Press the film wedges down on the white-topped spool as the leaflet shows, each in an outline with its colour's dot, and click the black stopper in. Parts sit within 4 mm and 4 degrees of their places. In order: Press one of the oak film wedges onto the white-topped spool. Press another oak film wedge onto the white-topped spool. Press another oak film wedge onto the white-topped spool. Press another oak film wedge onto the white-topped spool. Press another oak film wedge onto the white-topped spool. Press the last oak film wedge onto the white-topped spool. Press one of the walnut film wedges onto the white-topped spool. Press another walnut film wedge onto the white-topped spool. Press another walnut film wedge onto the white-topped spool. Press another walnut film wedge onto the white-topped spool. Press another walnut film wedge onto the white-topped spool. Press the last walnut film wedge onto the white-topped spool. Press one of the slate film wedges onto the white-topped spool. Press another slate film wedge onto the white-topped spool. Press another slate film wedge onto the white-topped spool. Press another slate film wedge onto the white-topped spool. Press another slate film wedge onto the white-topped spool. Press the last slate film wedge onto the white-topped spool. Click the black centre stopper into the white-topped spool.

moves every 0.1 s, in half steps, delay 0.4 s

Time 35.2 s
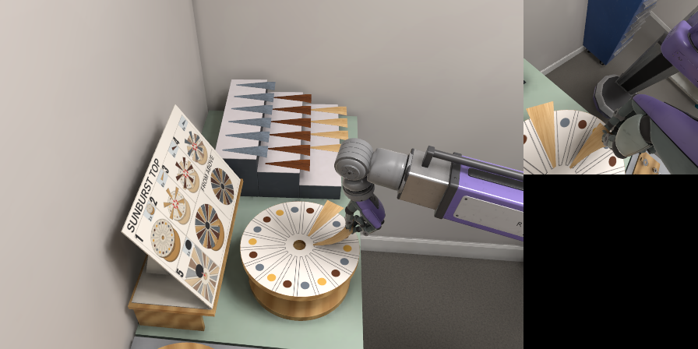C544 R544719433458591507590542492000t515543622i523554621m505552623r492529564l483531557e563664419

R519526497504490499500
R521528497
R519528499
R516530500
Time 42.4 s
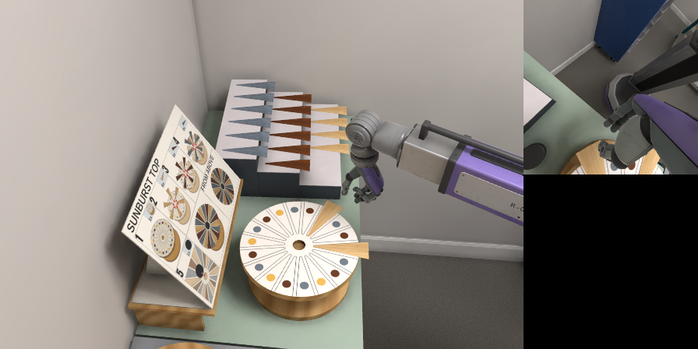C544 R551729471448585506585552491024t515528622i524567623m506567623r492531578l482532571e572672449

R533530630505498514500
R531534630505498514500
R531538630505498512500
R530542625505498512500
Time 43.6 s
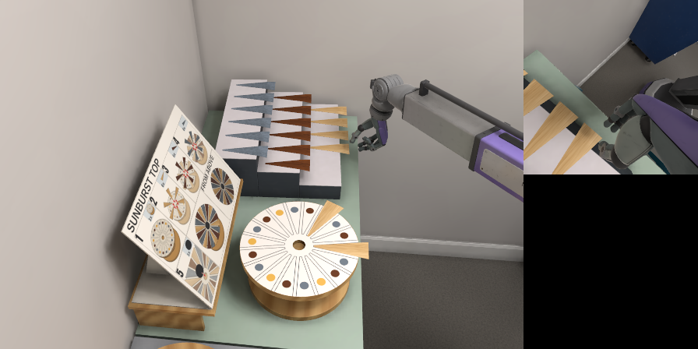C544 R566750542430571505571570499024t515528622i524566623m506567623r492531578l482532571e593691513

hold
R500500498
hold
hold
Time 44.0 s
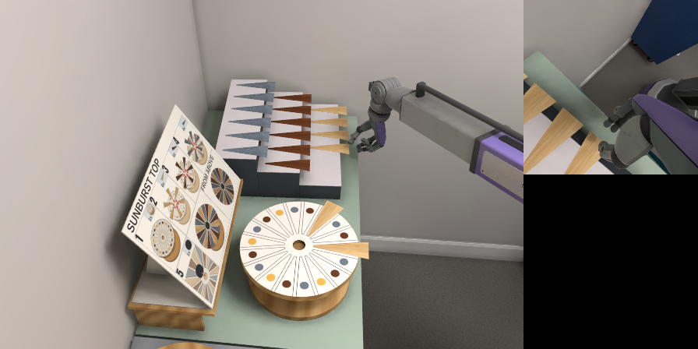C544 R566753545430571506571570499024t515528622i524566623m506567623r492531578l482532571e593695517

hold
hold
hold
R499498498
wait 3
R490508499
R478518498500500502500m500499500
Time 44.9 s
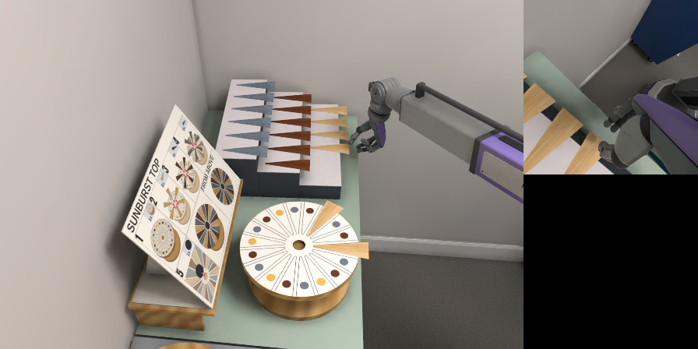C544 R566754545430571506571570499024t515528622i524566623m506567623r492531578l482532571e593695517

R469518500
R471506501t500503500i500499500m500499500
R479496501t500502500
R485490500t501506498i500497499m500498499r500500499l501500499
R492488500t500502500i500499500m500499500r499500500l501500500
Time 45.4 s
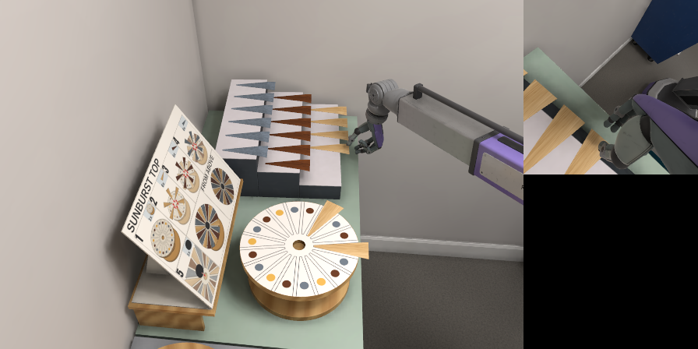C544 R564756545430571506571570499023t515528622i524566623m506567623r492531578l482532571e591697517

R494488500t500504500i500497500m500496500
R498492500
Rt500502500i500496499m500496500
Rt500504499i500498500m500499500r500500499
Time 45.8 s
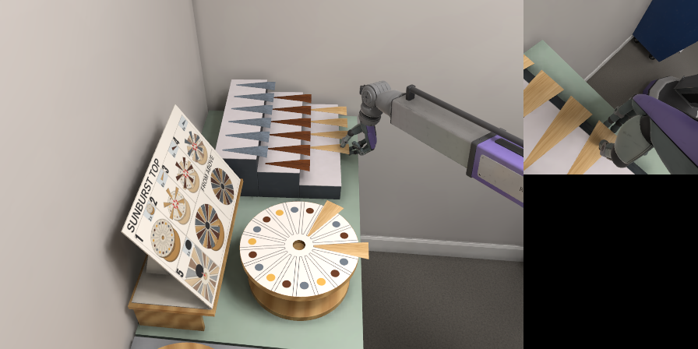C544 R559756545429571506571571499019t515531622i524565623m506566623r492531578l482532570e587697517

R500498498t500500501i500501500
Rt500503500i500499500m500497500
Rt500503500i500497499m500496500
Rt500505500i500495499m500496500
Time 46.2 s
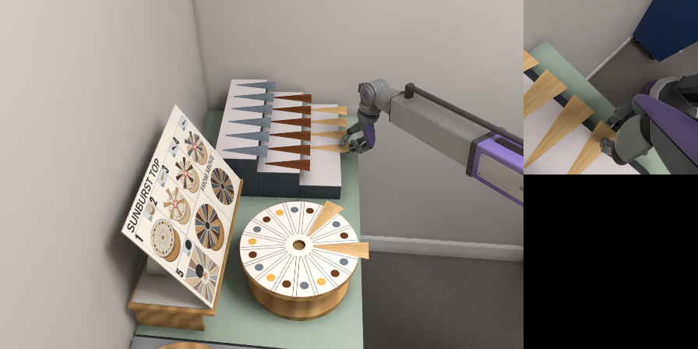C544 R558755546429571506571571499012t515535622i524562623m506562623r491531578l482532570e586696518

Rt500504500i500498499m500496500
Rt500504500i500501500m500496500
Rt500504500i500501500m500496500
Rt500499500i500502501m500496500
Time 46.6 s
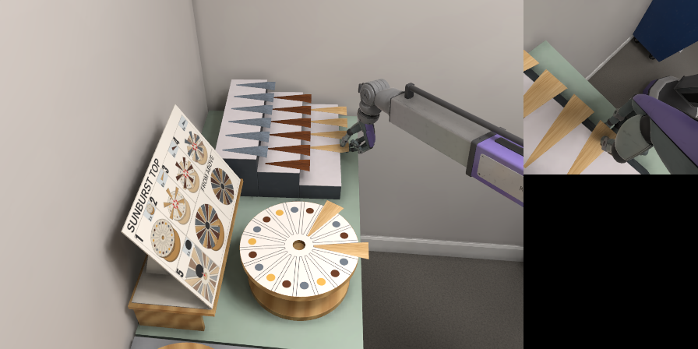C544 R558755546429571506571571499007t515538622i524560622m506559623r491531578l482532570e586696518

hold
Rt500500499m500500499
Ri500497499
Ri500496499m500501500
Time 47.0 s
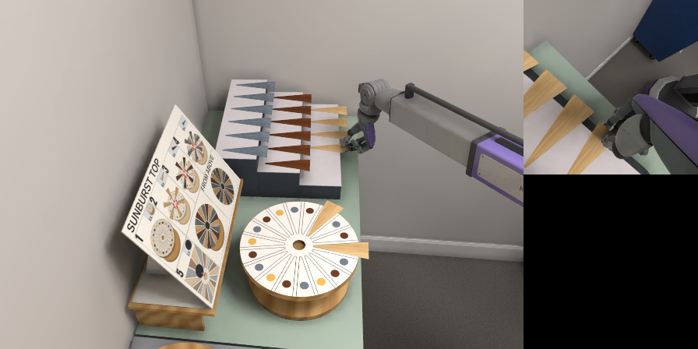C544 R558755546429571506571571499000t515541622i524558622m506555623r491531578l482532570e586696518

Ri500498500
Ri500502500
Ri500501500
Ri500497499
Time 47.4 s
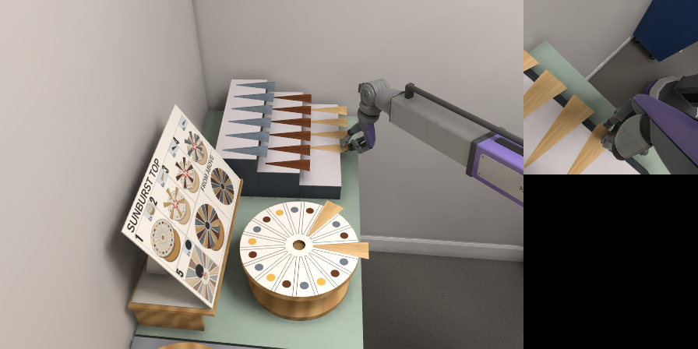C544 R558755546429571506571571499002t515540622i524559622m506554623r491531578l482532570e586696518

Ri500497499
Ri500502501
hold
hold
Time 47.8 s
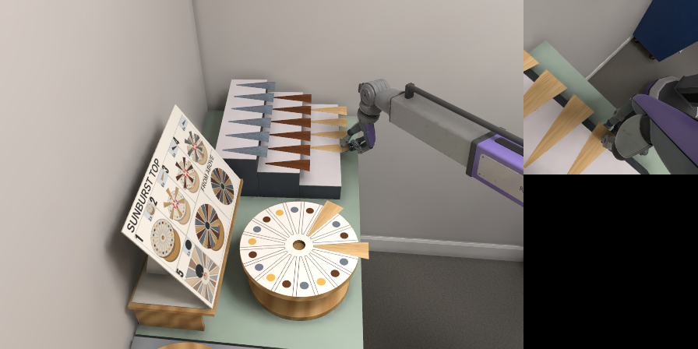C544 R558755546429571506571571499001t515541622i524558622m506555623r491531578l482532570e586696518

Ri500498500
Ri500496499
Ri500495499
Ri500496499
Ri499500500m500499499
Rt501507497i499498499m500496498r500499498l501500499
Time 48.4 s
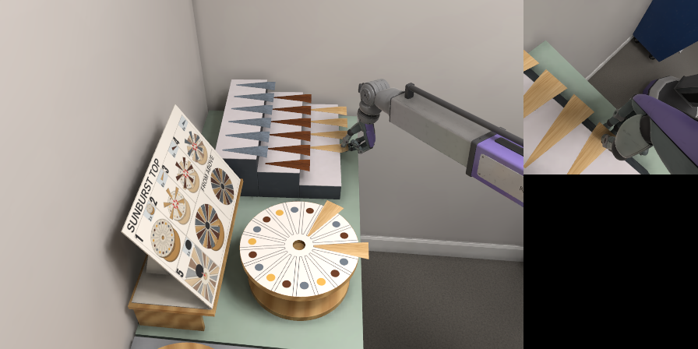C544 R558755546429571506571571499001t515541622i524558622m506554623r491531578l482532570e586696518

Rt501513495i499496499m500494497r500499496l501499497
Rt502515494i499494498m499493497l502499496
Rr500499496l502500496
Rt501513494m499493497r500499496l502500496
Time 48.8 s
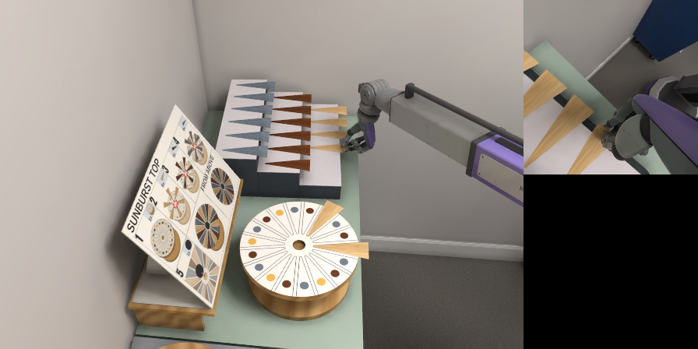C544 R558755546429571506571571499000t515540622i524555621m506554623r491531578l482532570e586696518

Rr500499496l501499496
Rr500499496l501499496
Rr500499496l501500496
R498490500r500499496
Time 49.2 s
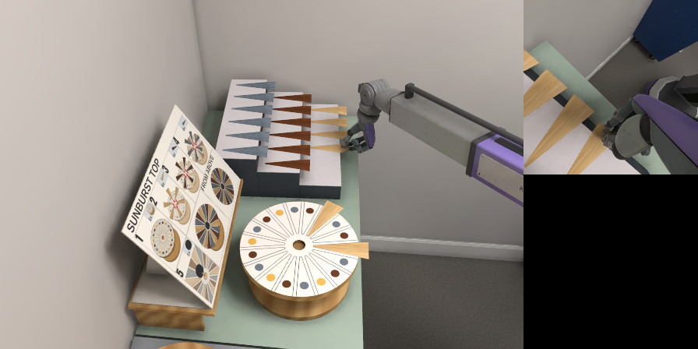C544 R558755546429571506571571499000t516543621i523554621m506553622r491530575l483531566e586696518

R496480501502502500500r500499496l500500498
R489466501r500500496l500500498
R481452501
R475442502r500500497l500501499
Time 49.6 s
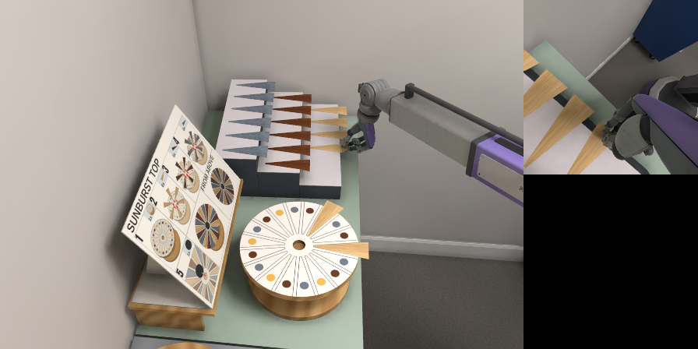C544 R558755546429571506571571499000t515542621i523554621m506553623r492529570l483530560e586696518

R475434502
R479430501500500500500t501512495i499494498m500492496r500500497
R481428501
R488426499
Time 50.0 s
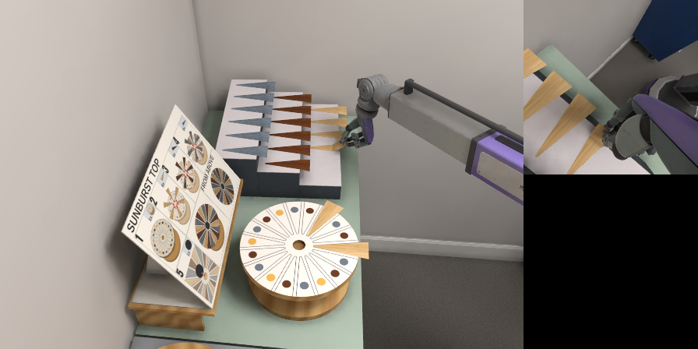C544 R556749546429570507571571499000t515543621i523554621m506553623r492528566l483530557e584692517

R499422498
R502436499
R504464499
hold
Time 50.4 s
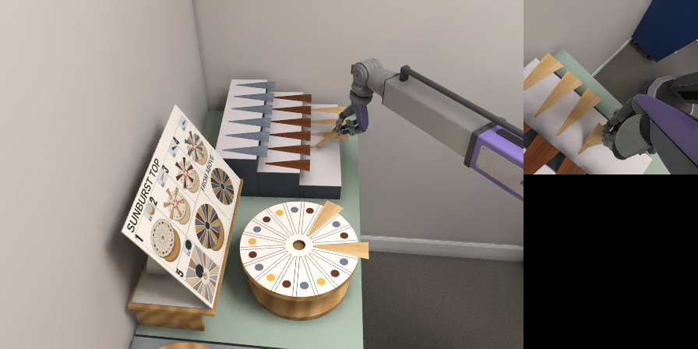C544 R551736547430571507571571499000t515543621i524554621m507553623r492528565l483531556e580680518

hold
R500500498
hold
hold
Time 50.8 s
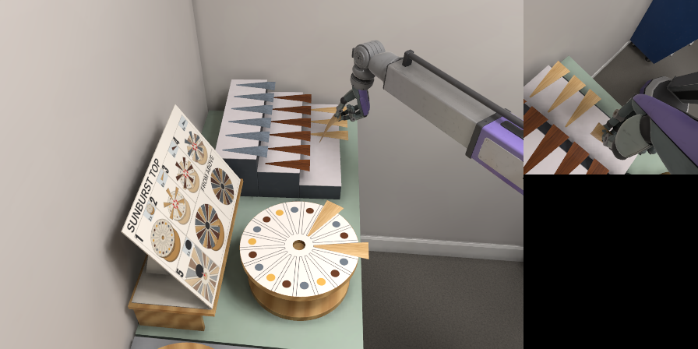C544 R551724546430571507571571499000t515543621i524554621m507553623r492528564l483531556e580670518

R494480476500490498500
R488462451500474498500
R480454431501444496500
R474460423501416494500
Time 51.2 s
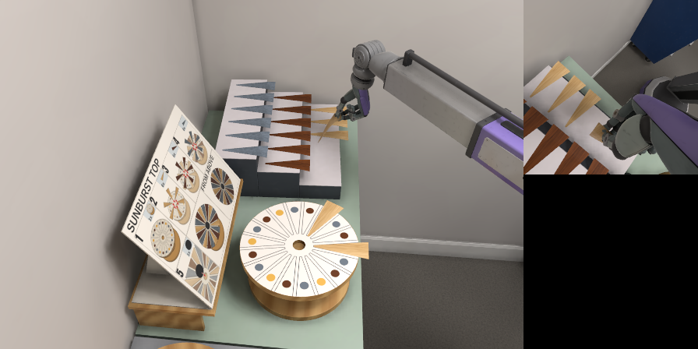C544 R551724546430571507571571499000t515543621i524554621m507553623r492528564l483531556e580670518

R471468420501398494500
R470472424501394494500
R469474426503394495500
R469476426505394497500
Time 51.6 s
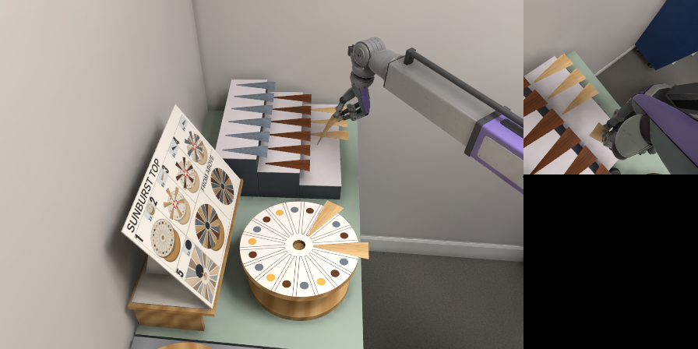C544 R549719538431572494571570512000t515543621i524554621m507553623r492528564l483531556e578665513

R469478426507394498500
R471480429506394500500
R469480426506394500500
R471482427506394501500
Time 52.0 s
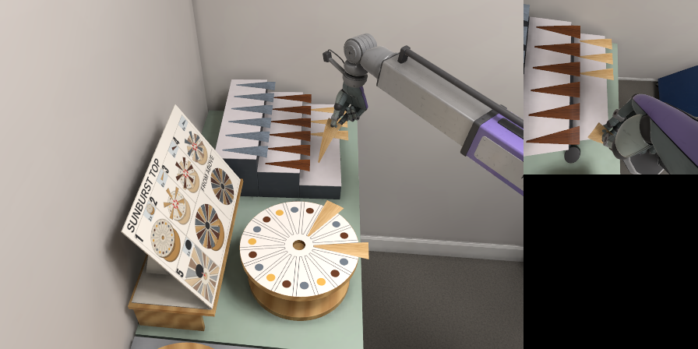C544 R543713521454575452548566558000t515543621i524554621m507553623r492528564l483531556e571660506

R472484425506394501500
R472484423505394503500
R474484423505400505500
R479486431503410505500
